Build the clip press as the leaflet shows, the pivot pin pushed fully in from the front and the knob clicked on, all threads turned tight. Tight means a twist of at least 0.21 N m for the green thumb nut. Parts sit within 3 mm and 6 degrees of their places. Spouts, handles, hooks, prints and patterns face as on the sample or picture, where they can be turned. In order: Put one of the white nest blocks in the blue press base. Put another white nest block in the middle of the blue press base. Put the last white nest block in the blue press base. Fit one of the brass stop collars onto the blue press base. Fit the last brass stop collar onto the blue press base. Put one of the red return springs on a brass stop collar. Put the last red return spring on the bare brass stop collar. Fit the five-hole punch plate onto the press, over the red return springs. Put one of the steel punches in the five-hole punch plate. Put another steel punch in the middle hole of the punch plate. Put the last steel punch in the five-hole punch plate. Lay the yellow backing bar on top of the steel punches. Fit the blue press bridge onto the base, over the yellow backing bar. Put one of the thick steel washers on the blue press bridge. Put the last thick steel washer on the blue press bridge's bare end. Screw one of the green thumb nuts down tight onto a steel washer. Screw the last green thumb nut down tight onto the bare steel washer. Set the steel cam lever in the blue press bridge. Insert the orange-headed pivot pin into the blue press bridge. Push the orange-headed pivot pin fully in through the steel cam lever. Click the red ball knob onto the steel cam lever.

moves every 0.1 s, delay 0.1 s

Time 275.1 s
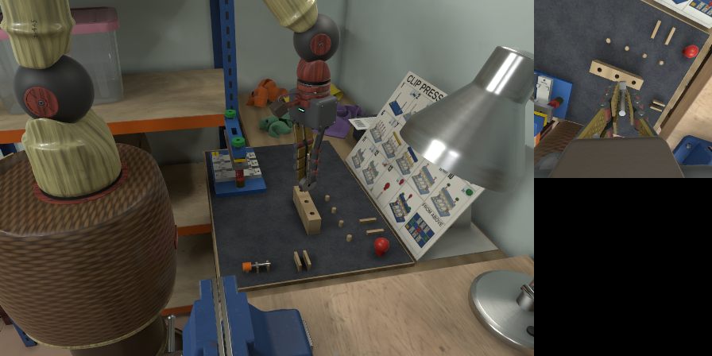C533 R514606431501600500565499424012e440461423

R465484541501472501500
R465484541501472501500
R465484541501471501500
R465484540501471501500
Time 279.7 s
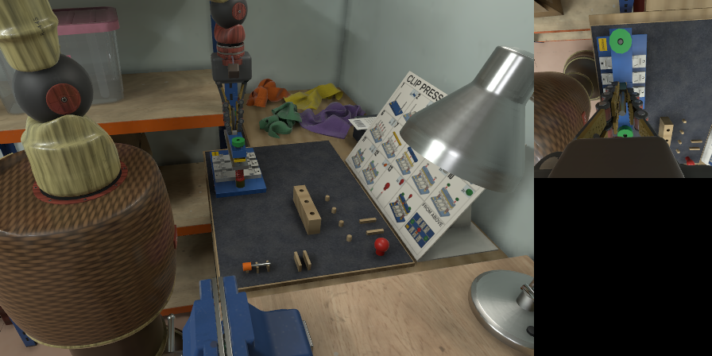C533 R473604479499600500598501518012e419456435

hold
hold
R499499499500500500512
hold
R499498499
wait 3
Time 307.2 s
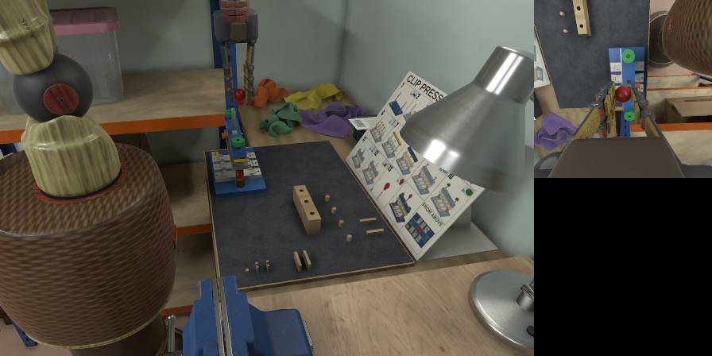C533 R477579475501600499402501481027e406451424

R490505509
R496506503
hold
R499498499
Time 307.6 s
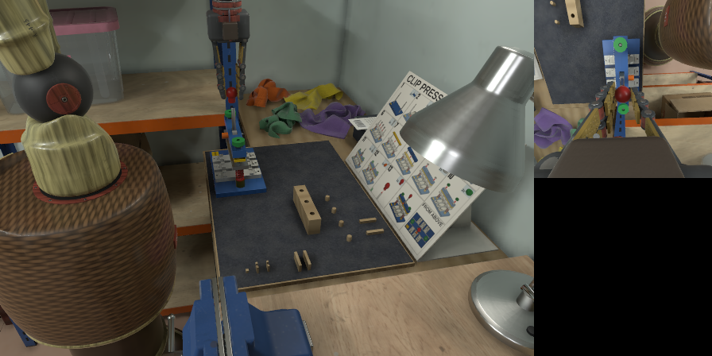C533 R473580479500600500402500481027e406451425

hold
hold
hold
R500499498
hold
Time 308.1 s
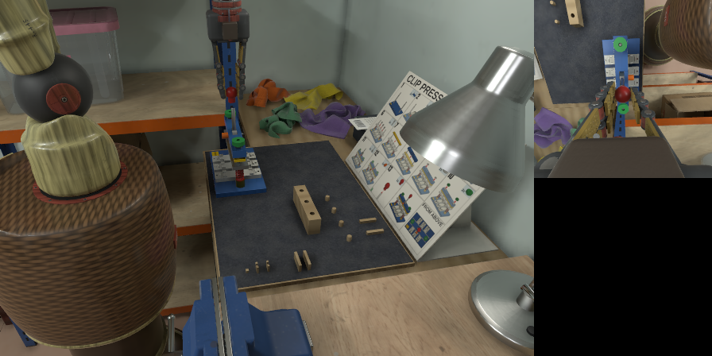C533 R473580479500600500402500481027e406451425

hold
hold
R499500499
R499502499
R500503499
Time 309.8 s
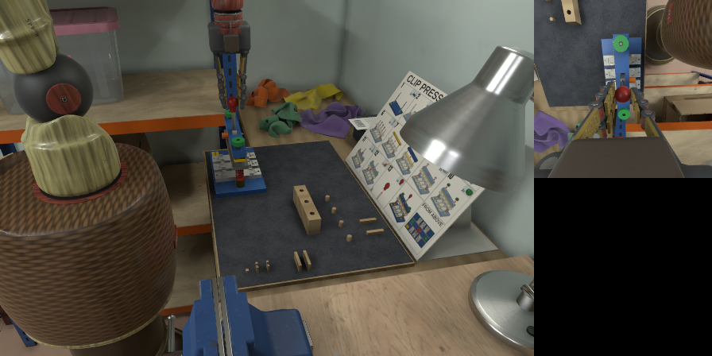C533 R474587479500600500402500481027e409452427

hold
R499499499
hold
hold
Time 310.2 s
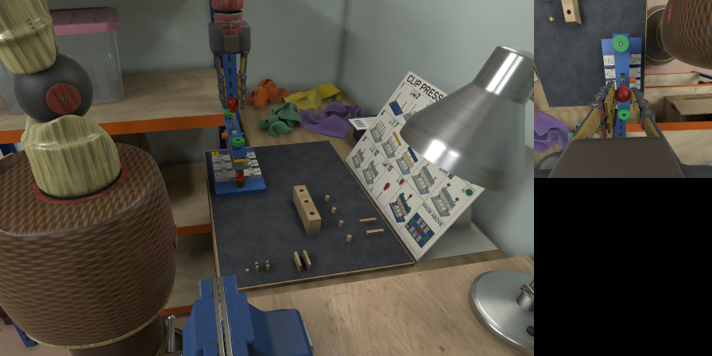C533 R474587479500600500402500481027e409452427

hold
hold
R499503498
R499508498
R499511498
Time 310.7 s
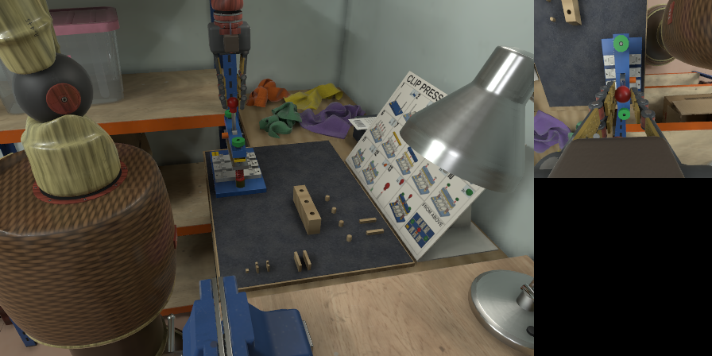C533 R474587479500600500402500481027e409452427

R499514498
R499516498
R498516498
R497516498
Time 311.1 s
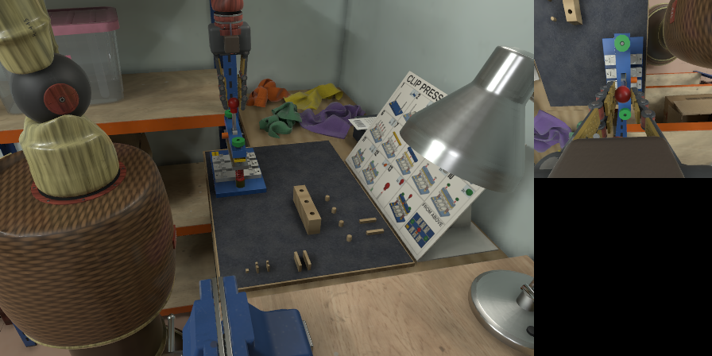C533 R474587479501600501402501481027e410452428

hold
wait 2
R497511498
R497506497
R497502497
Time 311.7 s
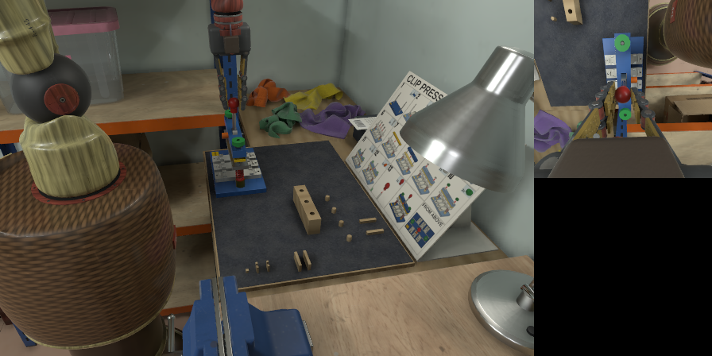C533 R474588479501600501402501481026e410453428

R497499497
R497497498
R497496498
hold
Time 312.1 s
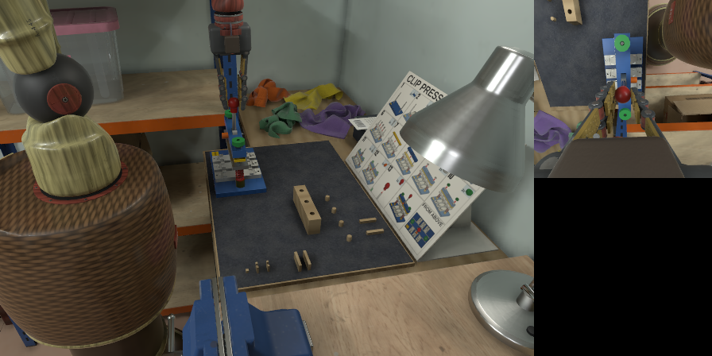C533 R474587479501600500402501481026e409452427

hold
R497497498
hold
hold
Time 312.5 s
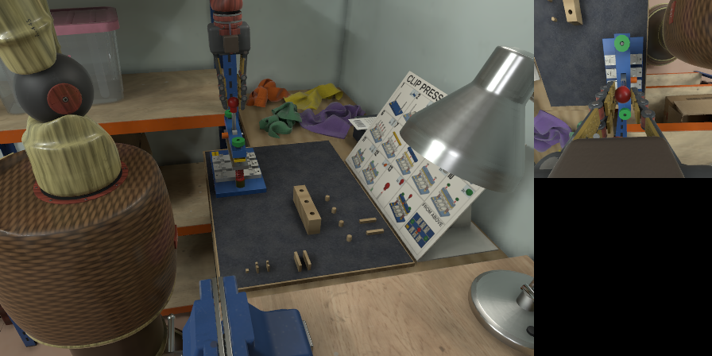C533 R474587479502600501402502481026e408452427

R498499498
R498500498500500501533
R498501498
hold
R498499499499500502500
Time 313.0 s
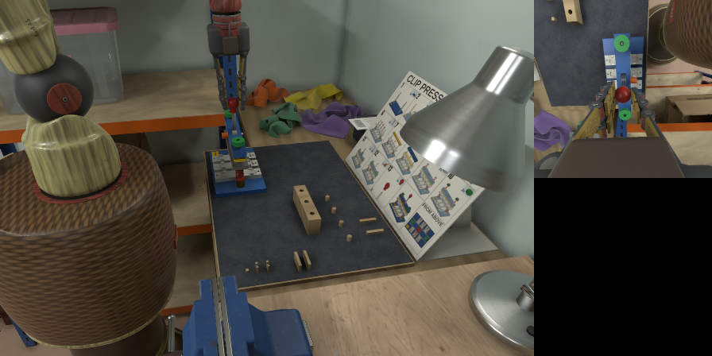C533 R474588479502600501402502481026e408452427

hold
hold
hold
hold
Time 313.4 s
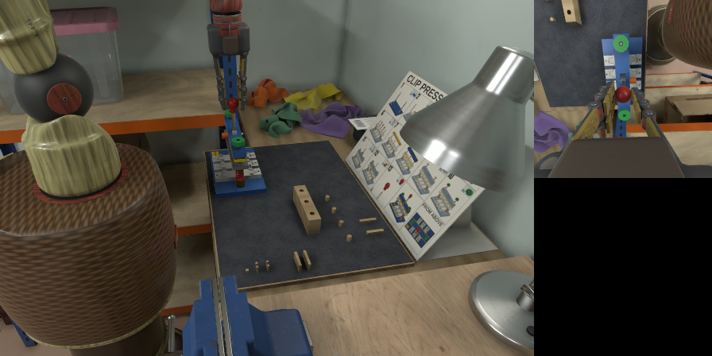C533 R473588479501600500402501481035e409452427

hold
hold
hold
hold
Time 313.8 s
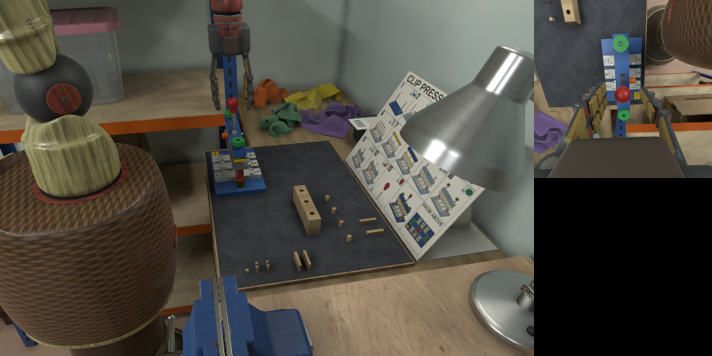C533 R473588479500600500402500481060e409452428

R499497498
R499490498
R499480499
R499468499
R499461499
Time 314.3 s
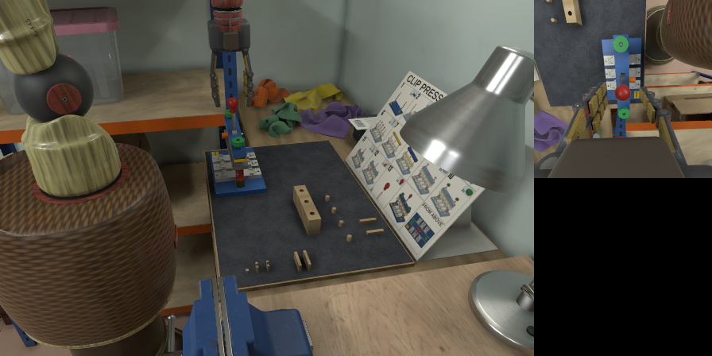C533 R473583479500600500402500481060e406451425

R499465498
R499475499
R499488499
R500495500
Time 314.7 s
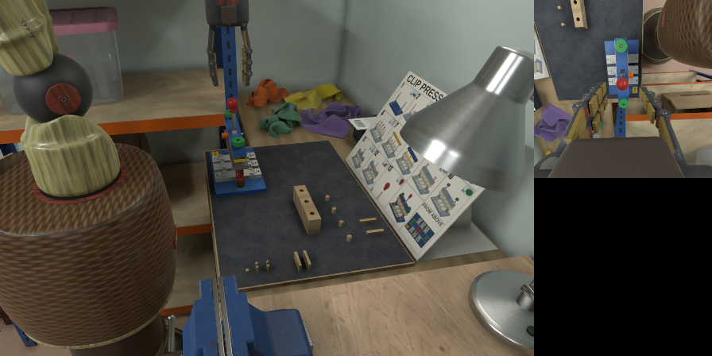C533 R473571479501600500402501481060e402450421

hold
hold
hold
hold
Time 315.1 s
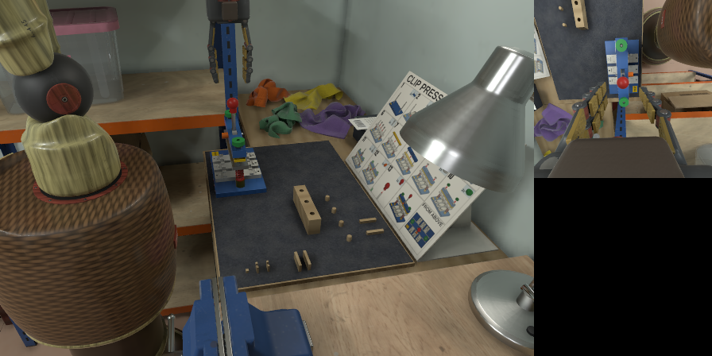C533 R473570479500600500402500481060e402450421

R498498498
hold
hold
R499499498
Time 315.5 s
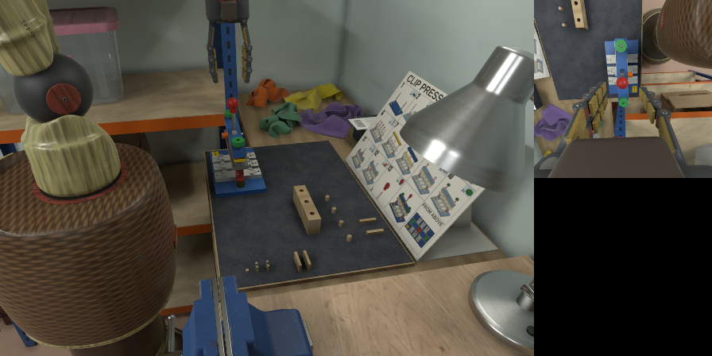C533 R473570479500600500402500481060e401450421

hold
hold
hold
hold
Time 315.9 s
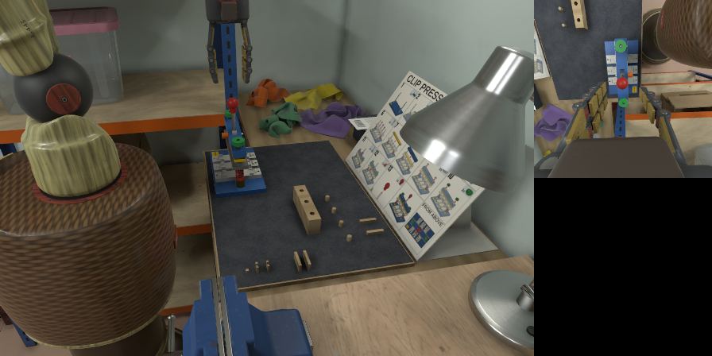C533 R473570479500600500402500481060e401450421

hold
hold
hold
hold
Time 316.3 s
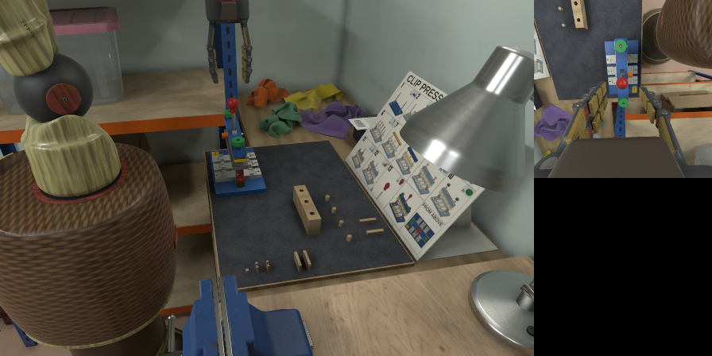C533 R473570479500600500402500481060e401450421

done
